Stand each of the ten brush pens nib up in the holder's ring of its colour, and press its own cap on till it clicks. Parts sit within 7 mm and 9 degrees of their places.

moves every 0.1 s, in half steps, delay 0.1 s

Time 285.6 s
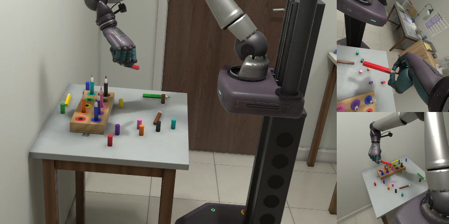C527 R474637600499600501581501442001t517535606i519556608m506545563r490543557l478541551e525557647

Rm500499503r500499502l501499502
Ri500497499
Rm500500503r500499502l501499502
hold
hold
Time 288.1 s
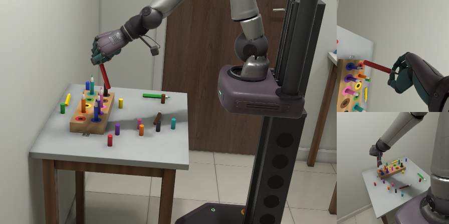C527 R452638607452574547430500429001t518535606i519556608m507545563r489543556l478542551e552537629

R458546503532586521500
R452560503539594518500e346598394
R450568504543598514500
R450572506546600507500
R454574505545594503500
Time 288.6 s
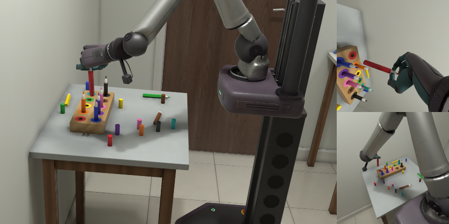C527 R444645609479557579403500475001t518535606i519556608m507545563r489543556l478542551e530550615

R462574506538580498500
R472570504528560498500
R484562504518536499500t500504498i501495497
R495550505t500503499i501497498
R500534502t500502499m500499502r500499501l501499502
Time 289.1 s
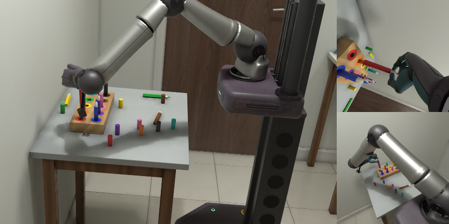C527 R438660610526535590404499528001t518535606i519556608m507545563r489543556l478542551e507584596

R500520502m500499503r500499502
Rm500499504r500499503l501499503
Ri500497499
hold
hold
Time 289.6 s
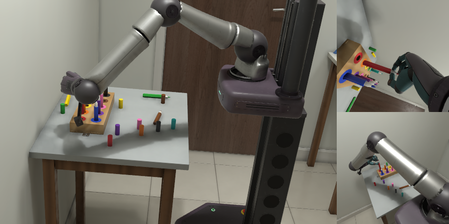C527 R437664610527534590404499529001t518534606i519556608m507544567r490542559l478540554e507586596

R502502502499500504500
R502506502497500509500
R502510502497500509500
R502512502499500506500
R502516502
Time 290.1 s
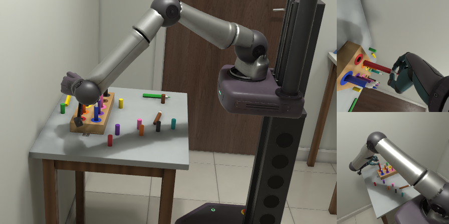C527 R437665610526536590404496529001t518534606i518556608m507544567r490542559l478540554e507586596

R502520502500500502500
R503522504
R503520504
hold
R502506502
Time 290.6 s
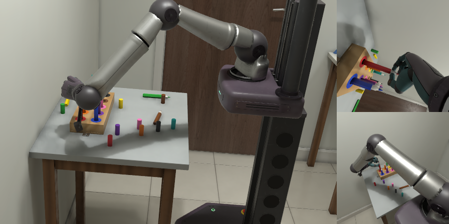C527 R437669611525536590404495529001t517534606i518556608m507544567r490542559l478540554e506589595

Rt501503499i501496498
Rt502504499
Ri501495497m500500499r500500499l500500499
Rt502505498m500500498r500500498l500501498
R502496502t502506498i501494496m500500497r500501497
R503482504500502498500i501494497l500501498
R503470504m500501498
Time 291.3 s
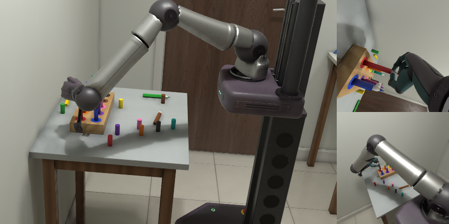C527 R437669610525536590404495529000t517535606i519556608m507544565r490543557l478541552e506589595

R503462504499502496500t502505499i501495498
R502464502501502494500t501503499i500497498
R502466502501502492500t501502499m500499502r500499501l501499501
R500476502501500492500m500499503r500499502l501499502
R502492502i501497499m500499503r500499503l501499503
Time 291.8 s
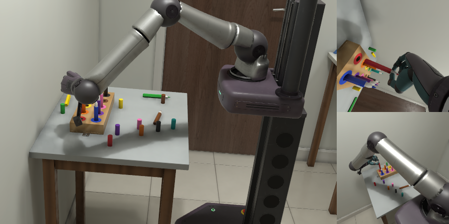C527 R438663611528535590405498530001t518534607i519556608m507544564r490542557l478541552e507586596

R502506502m500500502
R502512502
hold
R502504502
hold
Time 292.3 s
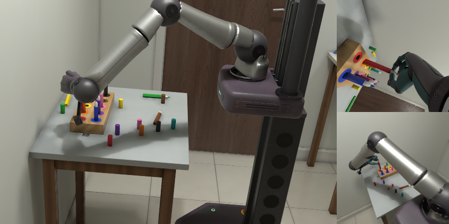C527 R437664611528534590405500530001t518534607i519556608m507544567r490542560l478540554e506586596

hold
hold
R500502502504500501500
R500506500509500503500
R500510500509500503500
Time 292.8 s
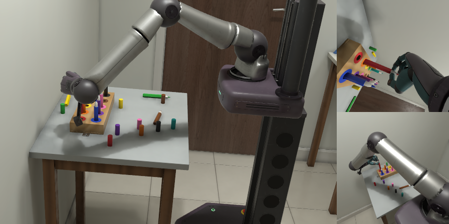C527 R437664611528533590405499530001t518534607i519556608m507544567r490542560l478540554e506588596

R502514502507500503500
R503516504
R503520504
R502520502
R502520502
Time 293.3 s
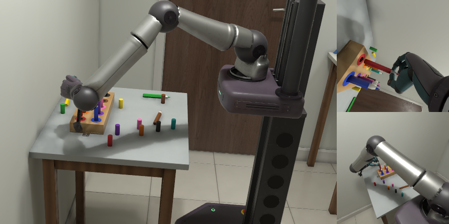C527 R437667611528531591405497530001t518534607i519556608m507544567r490542560l478540554e506591594

hold
R502506502
Rt501503499m500500501
Rt501504499i500496498
Rt501505498m500500499r500500499l500500499
Ri500495497m500500498r500500498
R502496502t501506497i501494497m500500497l500501498
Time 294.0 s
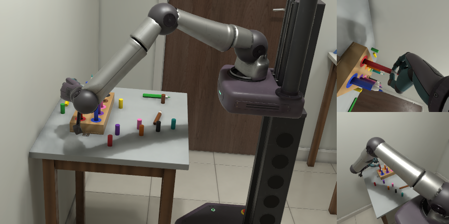C527 R437669610527531591405496530001t518534607i518556608m507544567r490542559l478540554e505593594

R503482504500502498500m500500497r500501498
R503470504498502498500m500501498r500501498l500501498
R503462504496502499500t501504498i501496498
R505462503493502497500t501503499i501498499m500500501r500500501l501500500
R505466503491502497500m500499502l501499502
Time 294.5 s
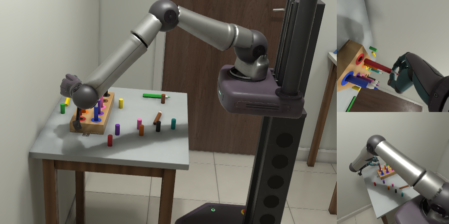C527 R437665611528532590405498531001t518534606i519556608m507545564r490543557l478542551e506590595

R503476504493500497500m500499503r500499502
R503494504r500499502l500499502
R502506502498500498500
R502510502
R502508502
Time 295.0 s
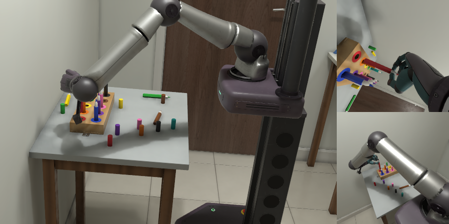C527 R437663611530534589405501531001t518534607i519556608m507544567r490541560l478540554e506587597

hold
hold
hold
R502504498504500501500
R501508494507500503500
R501512494
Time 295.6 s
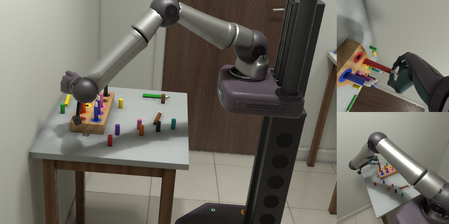C527 R438664611530534589405500531001t518534607i519556608m507544567r490541560l478540554e506588596

R501514496504500501500
R502516500
R502522502502500500500
R502522502
R502520502
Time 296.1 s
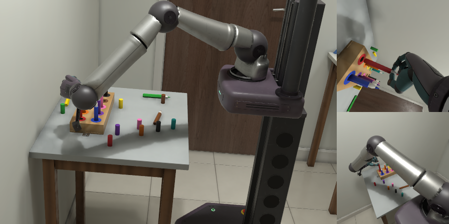C527 R438668610529531590405499531001t518534607i519556608m507544567r490541560l478540554e505592594

hold
hold
hold
hold
R502510502
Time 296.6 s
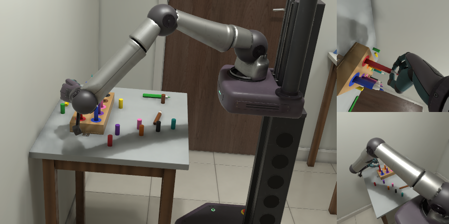C527 R438670610529531590405499531001t518534607i519556608m507544567r490541560l478540554e505593594

R502522502
R502532502
R502534502
R502530502
R502520502t500502499i500498499m500500501
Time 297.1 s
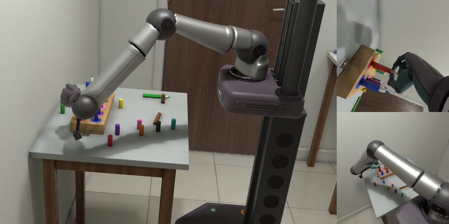C527 R438675610529531590405499531001t518534607i519556608m507544567r490541560l478540554e504598593

Rt500501500i500499500
R502502502t500499500i500501500m500500499
R502496502t500496501i500503500m500500499
R500490502t500494501i500505500
R501484504500502500500t500492500i499509499m500500504r500500502l500500502
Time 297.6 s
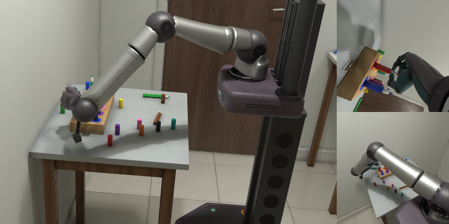C527 R437676610529531590405499531006t518531607i519559608m507544566r490541560l478540554e504598593

R503476504t499497499i498507499m500500506r500498503l501499504
R507458505t499500499r500498504
R513440508498498500500t499501499m500500504l501499503
R538436522496488501500r500500502
R568448536494476501500r500500502l500500502e541378528
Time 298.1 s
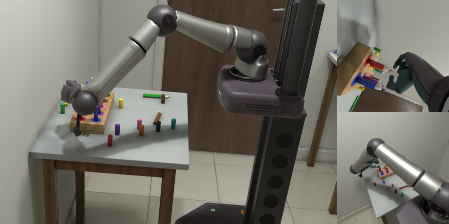C527 R439668611528532591405499530012t517528606i517566607m507544573r490540564l479539558e505590595

R601468553494464501500
R623484562492456501500m500500501r500501502
R639498572492452499500
R648508578490450498500
R650522578490450498500
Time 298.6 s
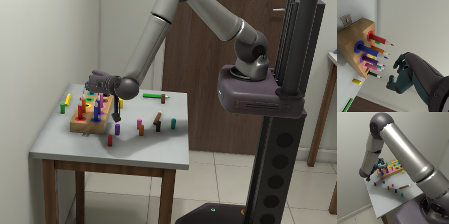C527 R458664621504536593400498504012t517527606i517566607m507543574r490540566l479539560e515568601

R643536575491452497500
R616540559491462497500
R581534540493474497500
R544522523495486497500
hold
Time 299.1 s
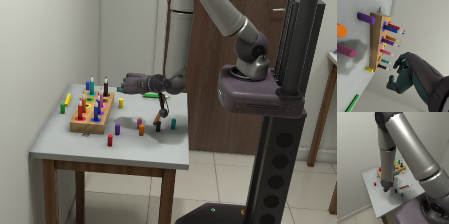C527 R480671633478541589403499476012t517527606i517566607m507544574r490540566l479539560e521559606

R509504505500498500500
hold
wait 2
Rt500500501i500501501
Rt501496506i499506508
Rt501484515i498519516
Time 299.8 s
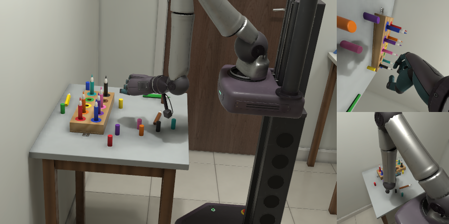C527 R481672634477541588403499475013t517527607i517567608m507544574r490540566l479539560e520560606

Rt500471517i498532515
Rt500468511i499531507
Rt499476503i500519501
Rt497488499i500508499
Rt497494499
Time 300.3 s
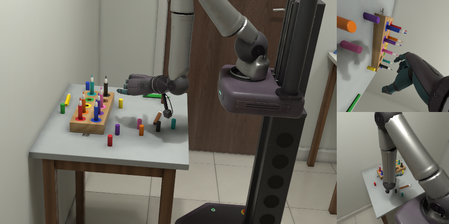C527 R481672634477541588403499475065t518494624i515603624m507544574r490540566l479539560e520560606

hold
R503496504t500512501i500493502
R505488507500498498500t500512502i500488502
R510470515498494498500t500514501
R519438529496484499500i500488500
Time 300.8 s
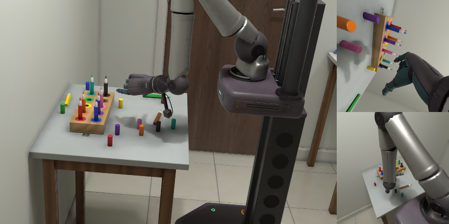C527 R482671634476541588403500474057t515497624i515596626m507544574r490540566l479539560e522558607

R529408544496474499500i500490500
R538384559493466497500i500490500
R542376564493460497500t500501498i500489500
R544376564493458497500t500508499i500489499
R544382562493458497500t500511500i500489500
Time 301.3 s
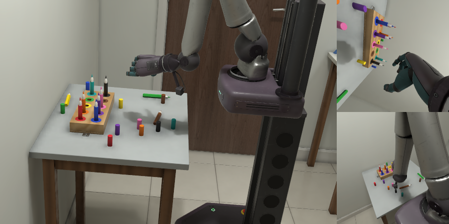C527 R486652643460545580411500455042t515505625i515581626m507544574r490541566l479539560e552537622

R541398556495462497500t500511500i500488500
R536418551497468496500t500511500i500490500
R533436545497472496500t500510500i500494500
R529456546499472496500t500510500i500497500
R530488550499470494500t501500500i500498500
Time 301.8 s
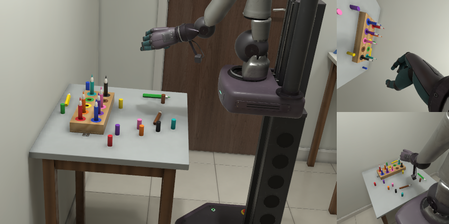C527 R492635652444548567423499436020t515520624i515566625m507544574r490541566l479539560e584531624

R533520556497466494500t501503499i501493498m500500498r500500498l500500499
R536560559497460492500t500502500i500499500m499500500r500500499l501500500
R540590563495456491500t500506499i500496499m500500499l500500499
R542610564495454491500t500509499i501495499m500500497r500500497l500500498
R545618568495454491500t499500500i500501500m500500501r500500501l500500501e307572649
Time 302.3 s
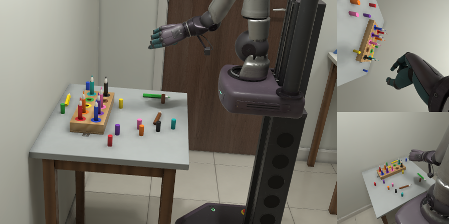C527 R498639663432551552440501420013t515526624i515563625m506543574r490540565l479539559e574531628

R545620570495452491500t499500501i499504501l500500501
R545620570495452493500t500498501i499506501m500500502
R545622570495454493500m500500501
R543622568497454492500
R541622567499456492500
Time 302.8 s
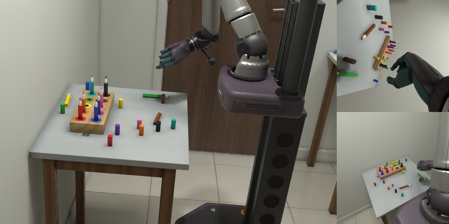C527 R506663676422557526469501405011t515528625i515565625m506544574r490540566l478539560e541549659

R540620563499456492500
R532612552499464492500
R524600539499474494500
R514574522501484496500
R508548511
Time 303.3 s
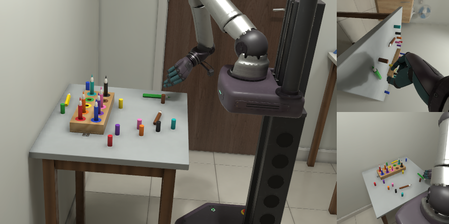C527 R513689688421561502498500400011t515528624i515565625m506543575r490540566l478539560e531577682

R505524503502498500500
hold
hold
hold
R502498498
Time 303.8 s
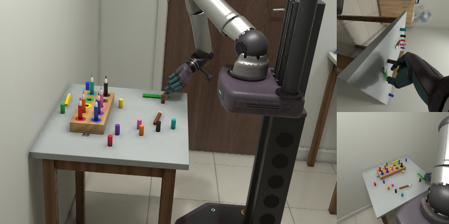C527 R514693689421562501500501400011t515528624i515565625m506543575r490540566l478539560e531580683

hold
R501498496
R501498496
R501498496
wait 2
R502514498498498500500
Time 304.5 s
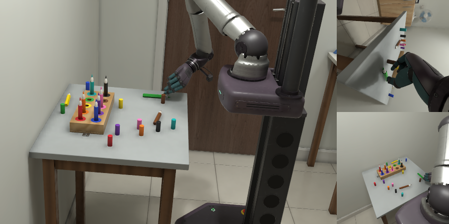C527 R514693688421562501500501400011t515528624i515565625m506543575r490540566l478539560e531580683

R501528496t500506500i500496500
R501538496
R502534498i500496500
R502524498t500505500i501496500
Rt500505500i501496500
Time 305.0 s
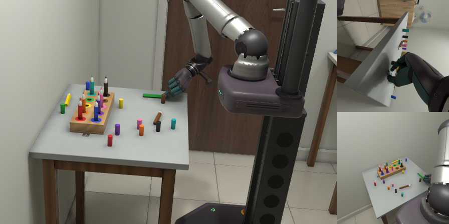C527 R514699688421562500501500400003t515534625i516561625m506543575r490540566l478539560e530585686

Rt500505500i501496500
Rt500501500i500499500
Rt500505498i500495498m500500499r500500499l501500499
R500500500t501509497i501491497m500500497r500500497l501500497
R500494500t501510496
